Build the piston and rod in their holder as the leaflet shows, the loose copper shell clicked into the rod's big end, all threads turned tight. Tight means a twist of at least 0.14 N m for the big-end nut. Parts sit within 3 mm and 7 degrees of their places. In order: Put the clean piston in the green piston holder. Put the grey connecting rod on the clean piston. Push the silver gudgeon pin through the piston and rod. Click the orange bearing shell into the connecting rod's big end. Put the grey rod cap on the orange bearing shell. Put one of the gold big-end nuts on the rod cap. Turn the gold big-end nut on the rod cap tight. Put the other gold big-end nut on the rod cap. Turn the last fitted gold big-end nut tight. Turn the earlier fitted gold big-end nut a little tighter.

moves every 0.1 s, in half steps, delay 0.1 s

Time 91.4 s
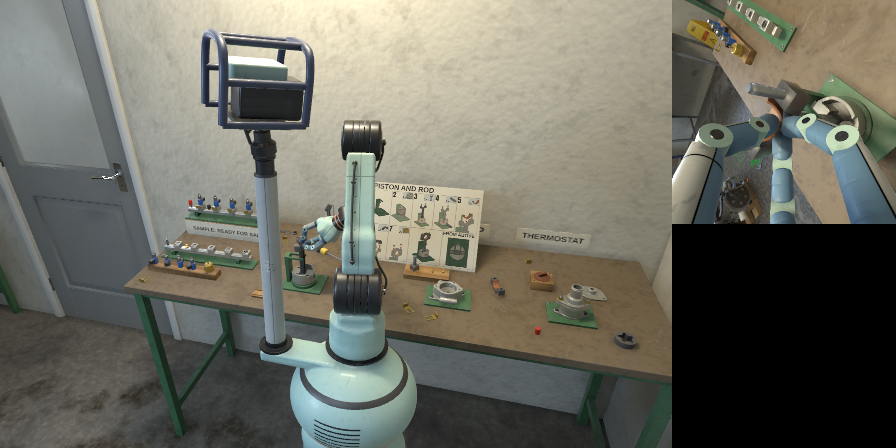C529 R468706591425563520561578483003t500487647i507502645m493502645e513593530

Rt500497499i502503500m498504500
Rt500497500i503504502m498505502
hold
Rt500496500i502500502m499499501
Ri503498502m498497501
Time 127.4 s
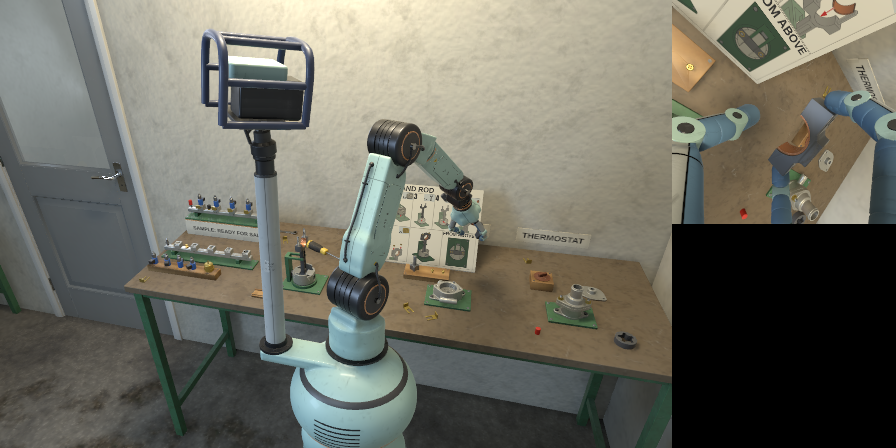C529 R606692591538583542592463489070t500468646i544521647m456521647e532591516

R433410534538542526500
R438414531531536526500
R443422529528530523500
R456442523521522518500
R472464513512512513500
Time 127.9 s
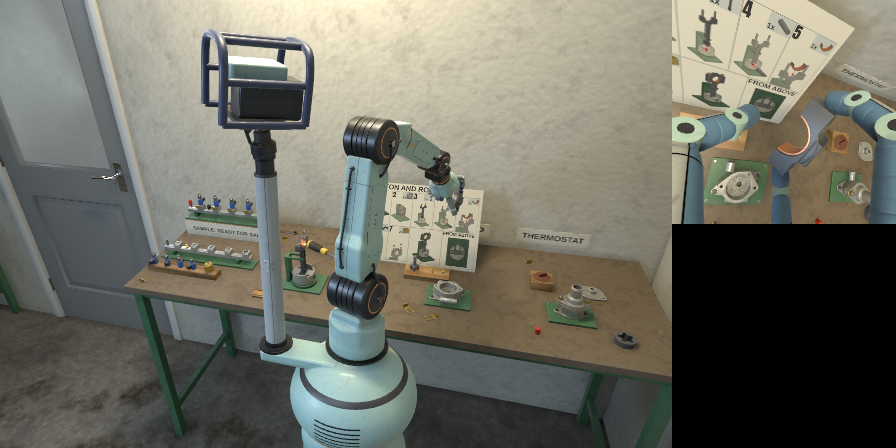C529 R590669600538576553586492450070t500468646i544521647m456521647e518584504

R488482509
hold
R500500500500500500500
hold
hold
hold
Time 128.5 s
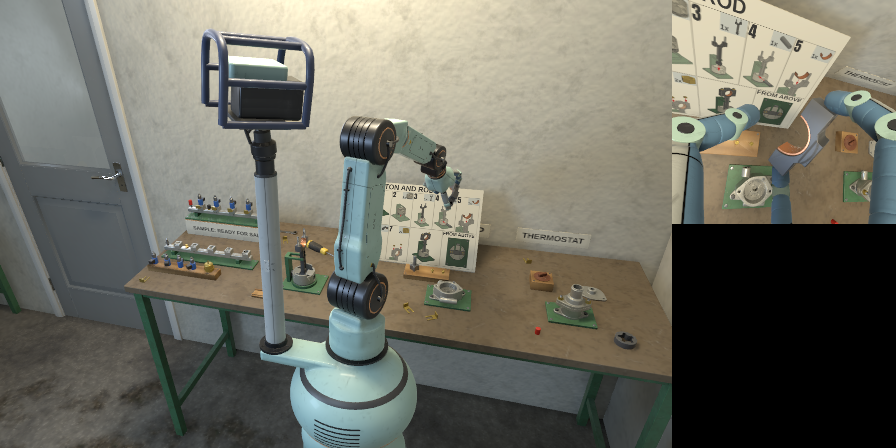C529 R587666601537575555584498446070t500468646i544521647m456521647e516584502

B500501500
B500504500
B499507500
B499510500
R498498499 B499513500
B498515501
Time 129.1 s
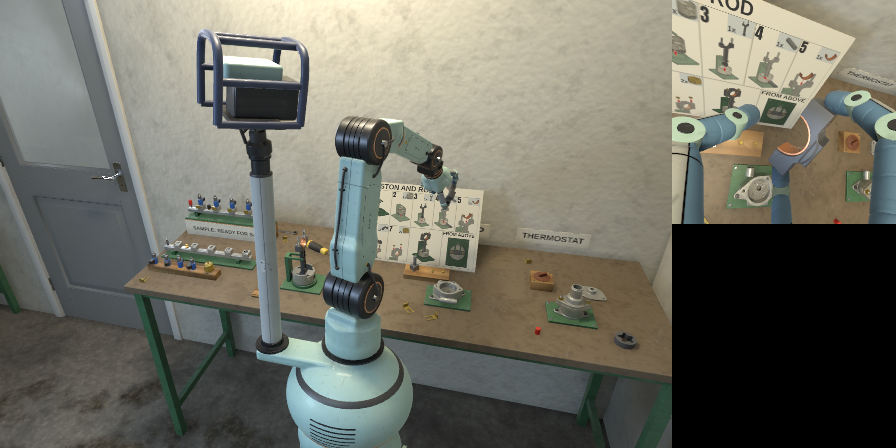C529 R584666602537575555584498446070t500468646i544521647m456521647e513584503

B498517501
B498520500
B497523500
B497524500
B497526501
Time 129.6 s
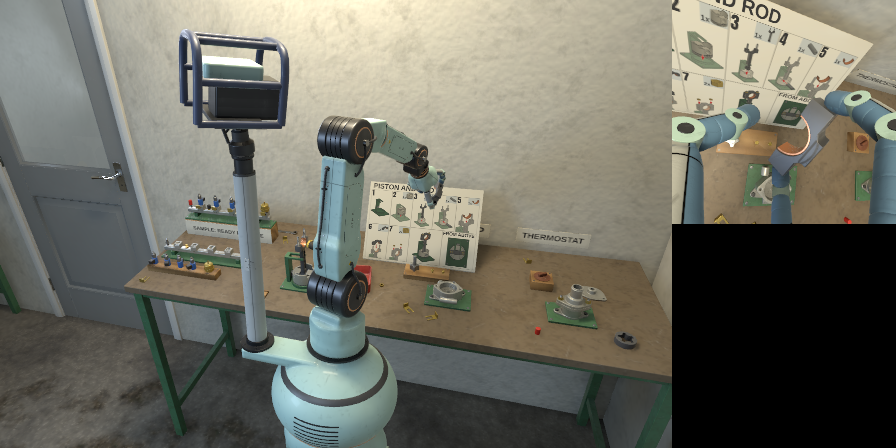C529 R573666604537575555584498447070t500468646i544521647m456521647e503584504

B497529501
B497531501
B497533500
B496534500
B496535501
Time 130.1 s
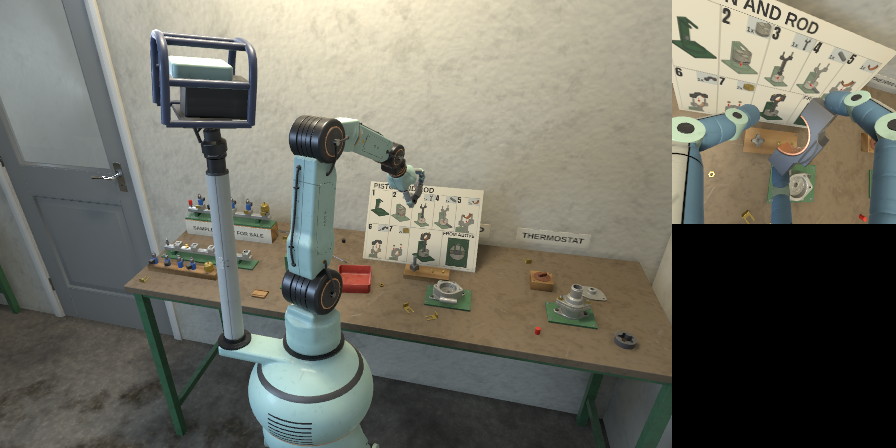C529 R556666607536575555585498447070t500468646i544521647m456521647e487584507

B496536501
B496537501
B496538501
B496539501
B496540501
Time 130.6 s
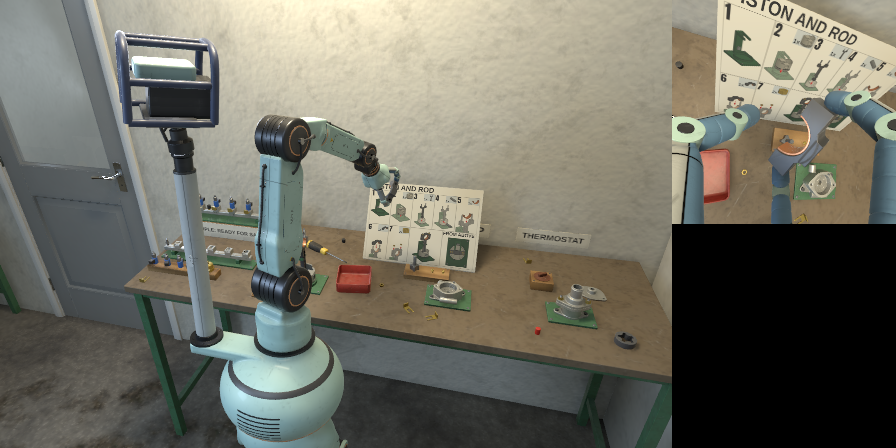C529 R535666611536575555585498447070t500468646i544521647m456521647e467584510

B496539500
B495539500
B495539501
B496538501
B496538501
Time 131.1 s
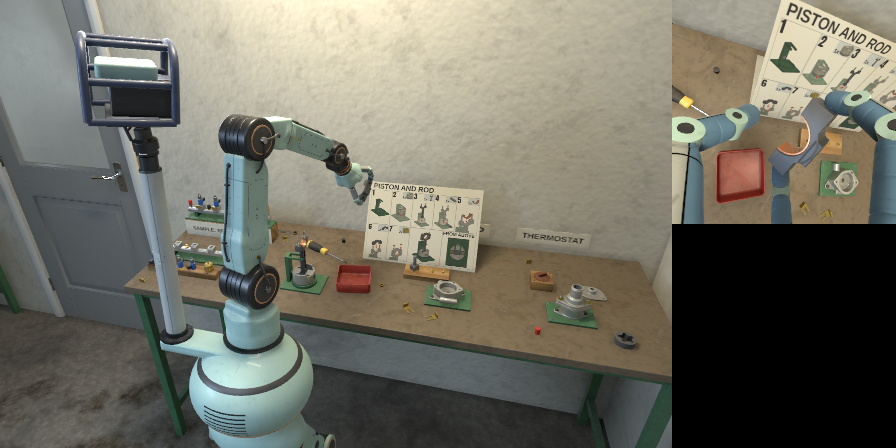C529 R513666614536575555585498447070t500468646i544521647m456521647e445584514

B496537501
B496536501
B496534500
B496533500
B497532501
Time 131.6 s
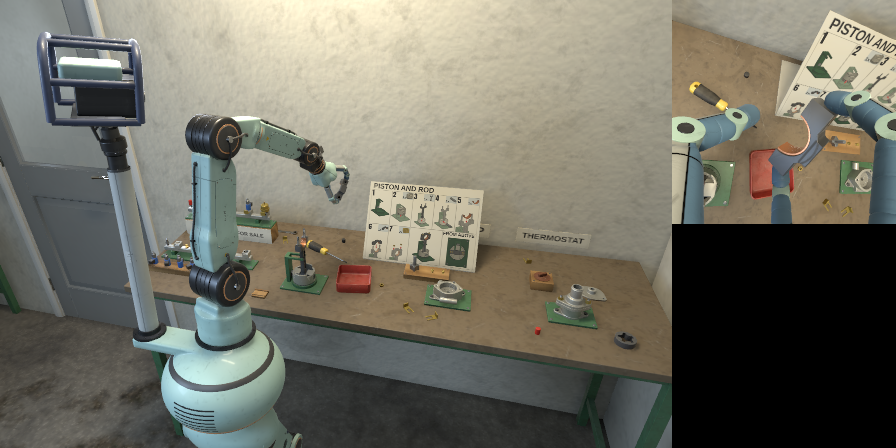C529 R493666618536575555585498447070t500468646i544521647m456521647e425584517

B497531501
B497528501
B497526500
B497524500
B498522500
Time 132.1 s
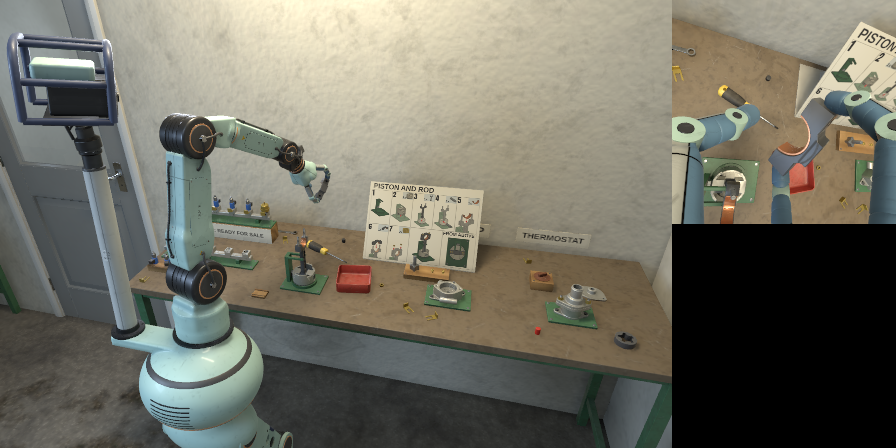C529 R477666620536575555585498448070t500468646i544521647m456521647e409584520

B498519501
B498517501
B498515500
B499512500
B499508500
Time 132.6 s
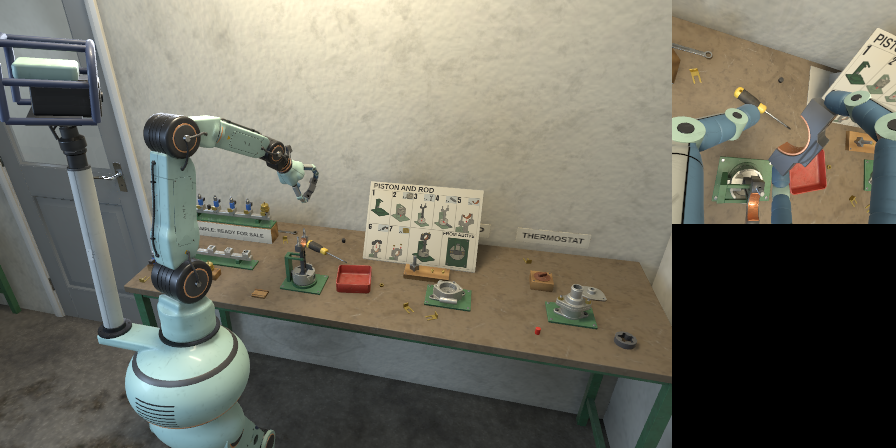C529 R468666622536575555585498448070t500468646i544521647m456521647e399584521

B500506500
hold
hold
hold
hold
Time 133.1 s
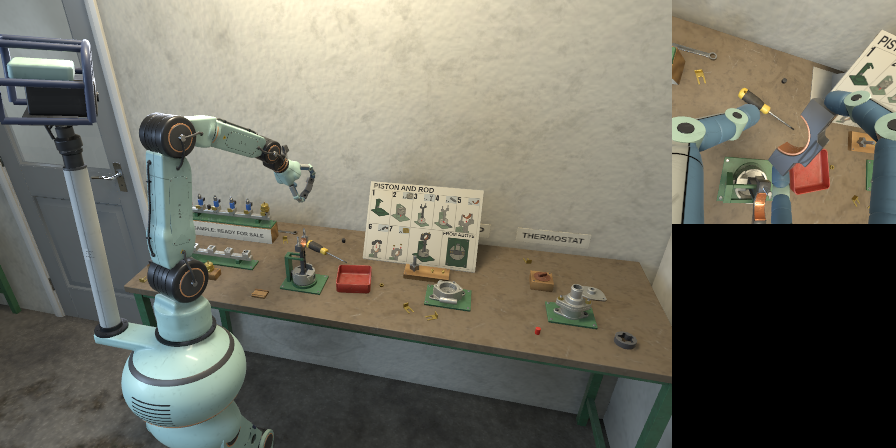C529 R466666622536575555585498448070t500468646i544521647m456521647e396584522

hold
hold
R488514487485496501500
R472530471469490504500
R456546457451488502500
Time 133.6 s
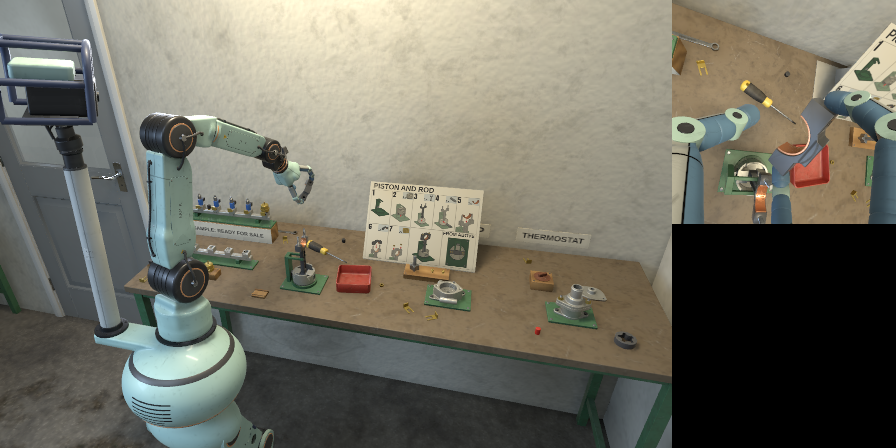C529 R464668620534580550586495450070t500468646i544521647m456521647e396584522

R446558447433490498500
R446560447424498486500
R451556453423502473500
R455550459430504457500
R459546460441502443500
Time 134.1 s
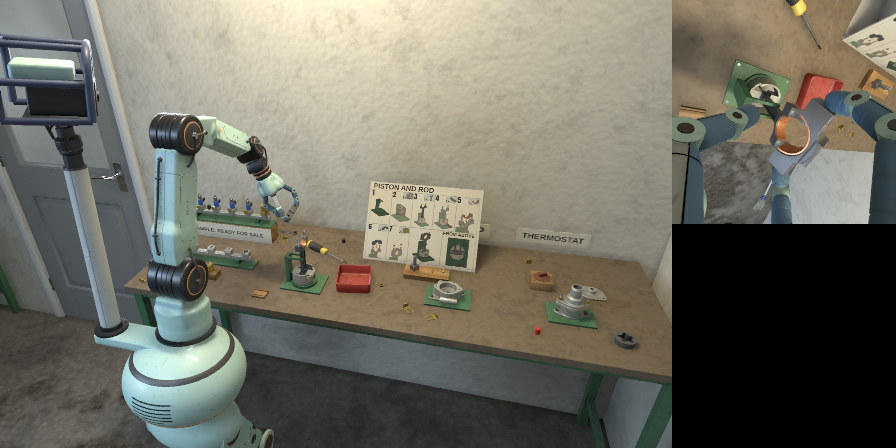C529 R450684606544590495584457468070t500468646i544521647m456521647e398586532

R473542463461496436500
R488540466477490439500
R509528475490492463500
R524514485
R520504492
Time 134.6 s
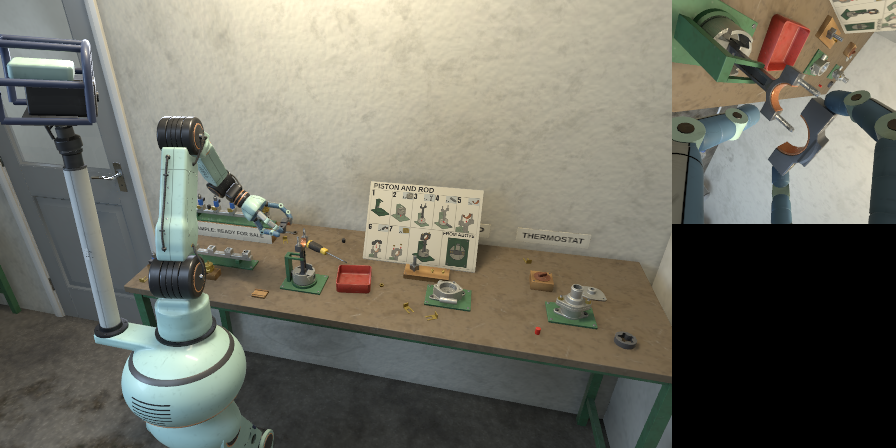C529 R448693597579557478556418487070t500468646i544521647m456521647e394593550

R505500498500500500500
hold
hold
R516500497
R534500493499500502500
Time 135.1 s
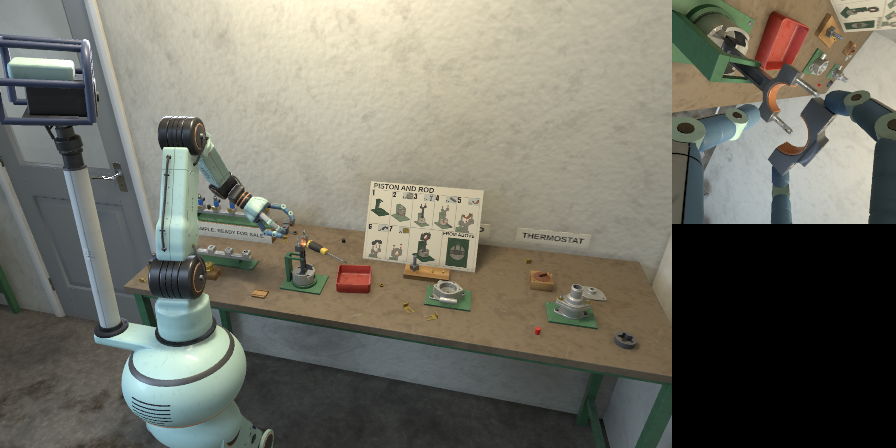C529 R450693596579557478556418487070t500468646i544521647m456521647e395593550

R541500491
R539498490501500503500
R530502493
R518506496
R509506499
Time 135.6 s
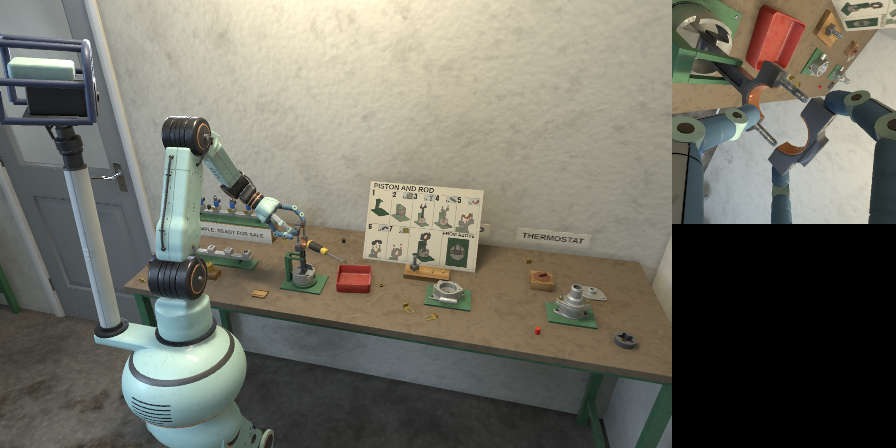C529 R459694594578559478557419486070t500468646i544521647m456521647e398593548

hold
hold
R500500500
R500504500
R500508500
R500510500
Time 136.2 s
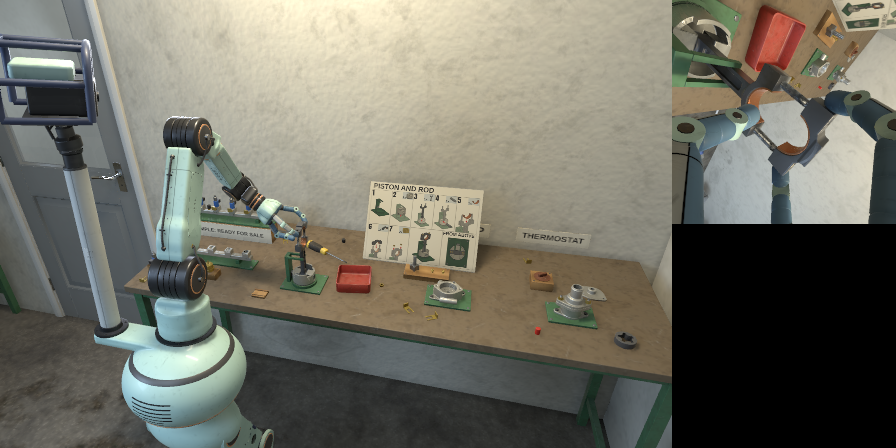C529 R460695594578559478557419487070t500468646i544521647m456521647e399593549

R500510500
R500510500
R500510500
R498510499
R498510499
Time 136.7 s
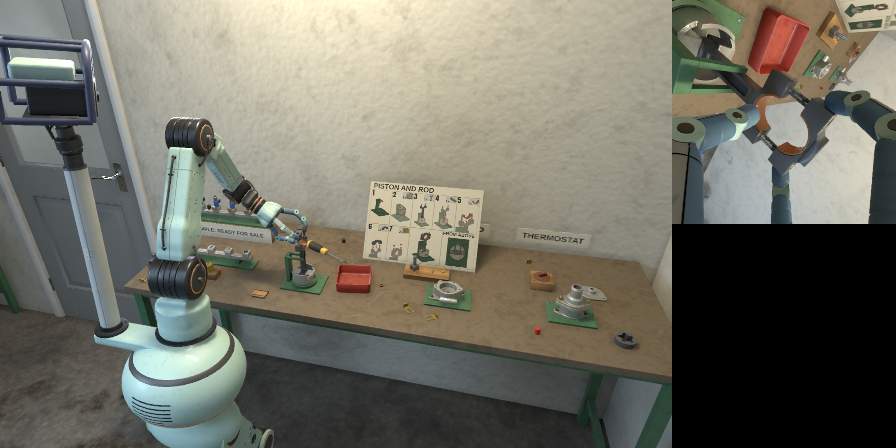C529 R460698594578559478557419487070t500468646i544521647m456521647e399595551

R500510500500502500500
R500508500
R500508500
R501510498
R501510498
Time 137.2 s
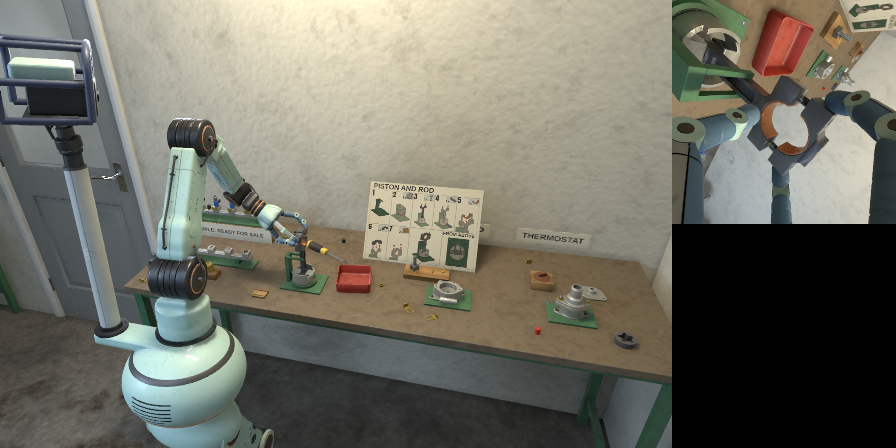C529 R460701594578559477557419486070t500468646i544521647m456521647e399596553

R500510500
R500510500
R500510500
R500508500
R498508499
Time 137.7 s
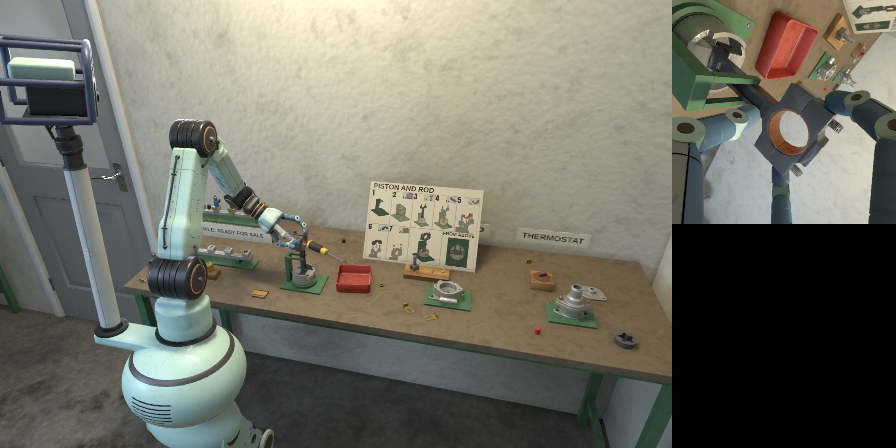C529 R460704593578559477557419486070t500468646i544521647m456521647e400597555

hold
R500498500
hold
hold
hold
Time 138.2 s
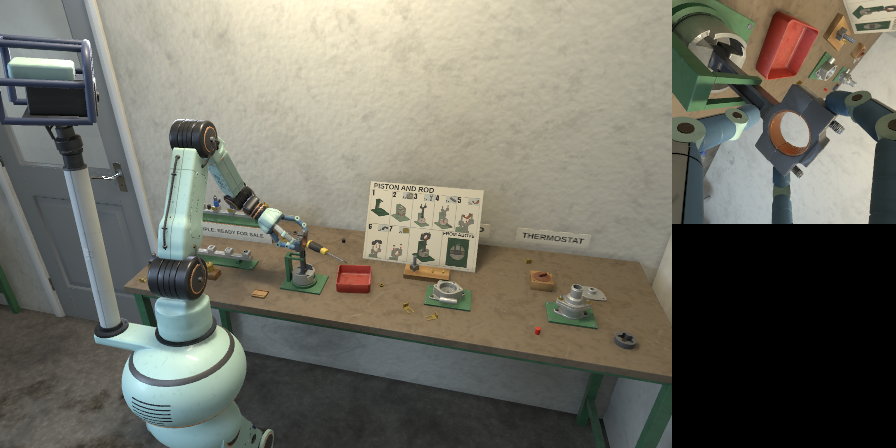C529 R460704593578559477557419486071t500468646i544522647m456522647e400597555

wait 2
Ri492499499m508498499
Ri499500500m501500500
Rt500498500i502501500m498501500
Rt500495500i503502500m497502500
Rt500486500i507506500m493505500
Rt500473501i516513500m484512500
Ri511510500m489509500
Rt500485500i504504500m497504500
Rt500495499i495499499m504499499
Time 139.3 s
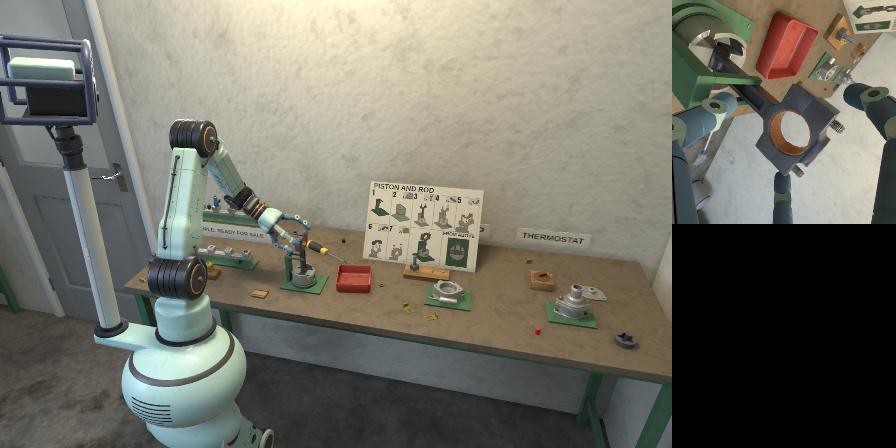C529 R460704593578559477557419486110t500443647i559532647m442532647e400597555

hold
Ri497499500
hold
R497498501
R496496501
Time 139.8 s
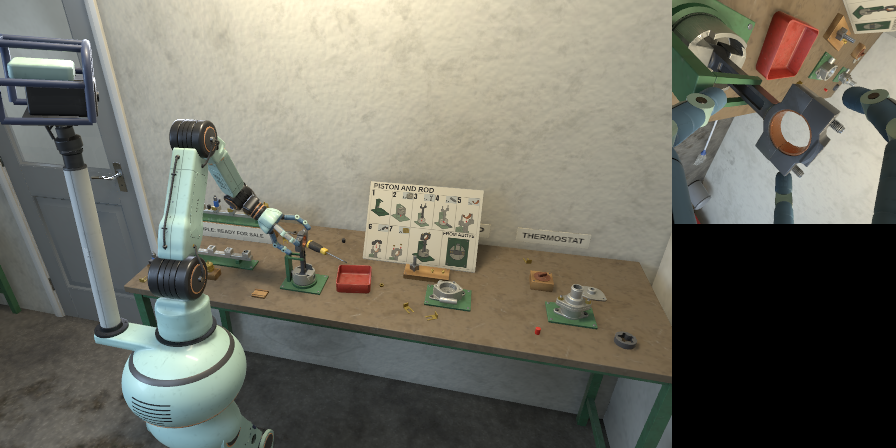C529 R460704593578559477557419486108t500438646i554531647m447531646e400597555

R488490504
R472480507
R460464511
R456448512
R461446510
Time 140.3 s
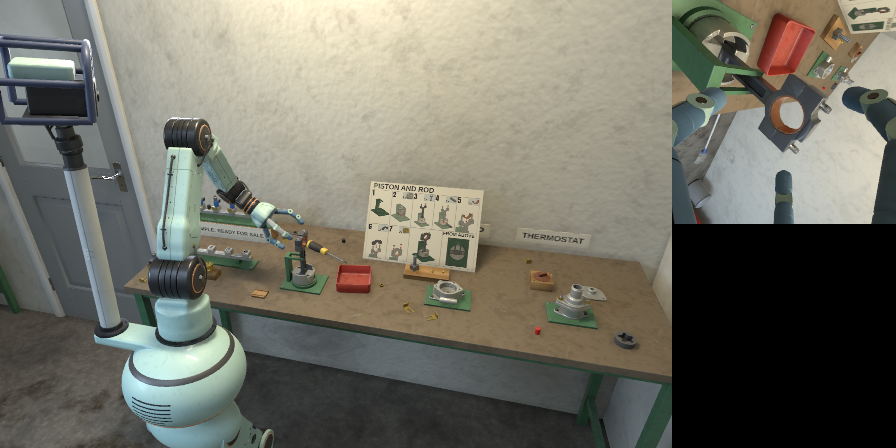C529 R453697596578559478557419486108t500438646i554531647m447531646e397595553

R470458508
R483474505497500501500
R495490502
R499498502
hold
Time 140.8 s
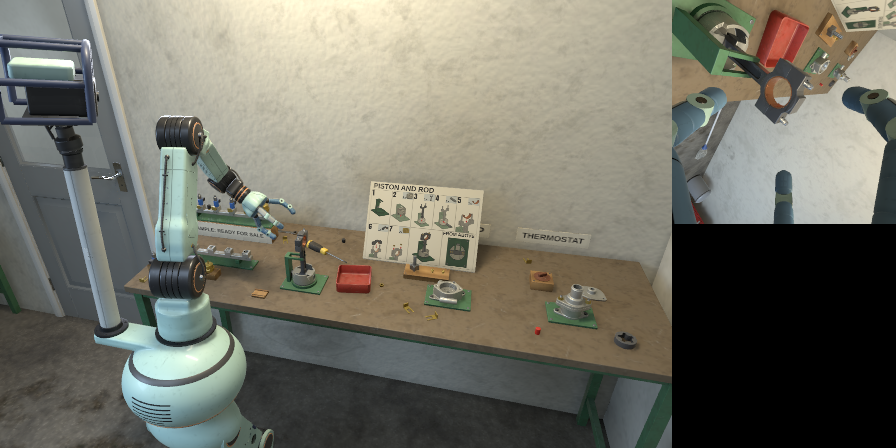C529 R448689597578559477557419487108t500438646i554531647m446531646e394592547

hold
Rt500499500m499501500
Rt500494501i504502501m495503501
Rt500487501i510506501m489507501
Rt500486501i514508500m486508500
Rt500489500i512507499m488507500
Rt500492499
hold
